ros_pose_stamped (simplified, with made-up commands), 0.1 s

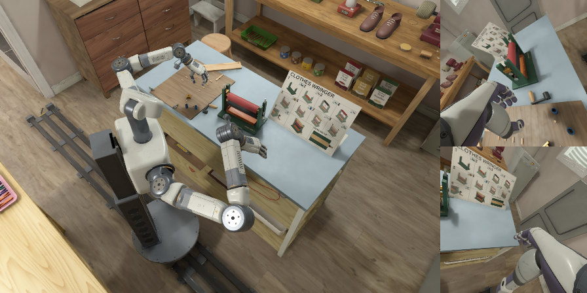R 462 -193 1151, 0 1 -100, 99 -17 0, 96, tips 15 -12 123, 21 106 124, 4 106 125, -13 107 122, -28 104 102. L 450 466 1011, 0 0 -100, -81 59 0, 39, tips 15 -20 124, 21 -74 125, 4 -74 126, -13 -74 121, -27 -76 109. Base. Camera 55 -871 2293, 21 54 -81, 93 -37 0
right_pose: {position: {x: 0.4619, y: -0.1929, z: 1.1514}, orientation: {x: -0.765, y: -0.644, z: -0.003, w: 0.001}}
right_gripper: {position: 0.0960}
right_thumb: {thumb_x: 0.0150, thumb_y: -0.0120, thumb_z: 0.1231}
right_index: {index_x: 0.0211, index_y: 0.1056, index_z: 0.1242}
right_middle: {middle_x: 0.0040, middle_y: 0.1063, middle_z: 0.1253}
right_ring: {ring_x: -0.0125, ring_y: 0.1067, ring_z: 0.1216}
right_little: {little_x: -0.0281, little_y: 0.1044, little_z: 0.1022}
left_pose: {position: {x: 0.4496, y: 0.4662, z: 1.0113}, orientation: {x: 0.452, y: -0.892, z: 0.002, w: 0.001}}
left_gripper: {position: 0.0395}
left_thumb: {thumb_x: 0.0153, thumb_y: -0.0198, thumb_z: 0.1243}
left_index: {index_x: 0.0212, index_y: -0.0743, index_z: 0.1251}
left_middle: {middle_x: 0.0043, middle_y: -0.0742, middle_z: 0.1255}
left_ring: {ring_x: -0.0129, ring_y: -0.0744, ring_z: 0.1214}
left_little: {little_x: -0.0273, little_y: -0.0764, little_z: 0.1092}
base: {forward: 0.0000, left: 0.0000, turn_left: 0.000}

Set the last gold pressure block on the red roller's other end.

right_pose: {position: {x: 0.4618, y: -0.1926, z: 1.1514}, orientation: {x: -0.765, y: -0.644, z: -0.003, w: 0.000}}
left_pose: {position: {x: 0.4164, y: 0.4978, z: 0.9675}, orientation: {x: 0.502, y: -0.865, z: 0.002, w: 0.000}}
left_thumb: {thumb_x: 0.0152, thumb_y: -0.0194, thumb_z: 0.1243}
left_middle: {middle_x: 0.0043, middle_y: -0.0744, middle_z: 0.1255}
left_ring: {ring_x: -0.0129, ring_y: -0.0746, ring_z: 0.1214}
left_little: {little_x: -0.0272, little_y: -0.0760, little_z: 0.1091}
base: {forward: 0.0000, left: 0.0001, turn_left: 0.000}
